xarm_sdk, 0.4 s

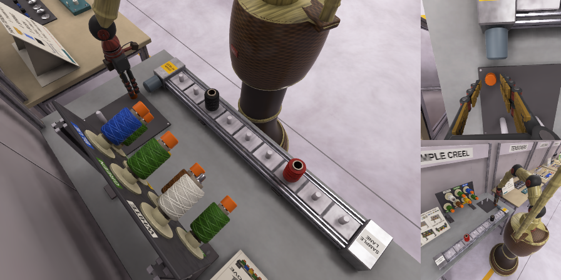R 657 -71 60, 0 0 -100, -30 95 0, 48. Base. Camera 617 723 820, -19 -47 -86, -91 41 -2
arm.set_servo_cartesian([656.9, -71.4, 60.0, 179.8, -0.1, -162.6])
arm.set_gripper_position(308)
base.move(0.0, 0.0, 0.0)

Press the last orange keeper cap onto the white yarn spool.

arm.set_servo_cartesian([658.0, -71.8, 26.9, 179.8, -0.1, -162.6])
base.move(-0.1, 0.0, 0.0)
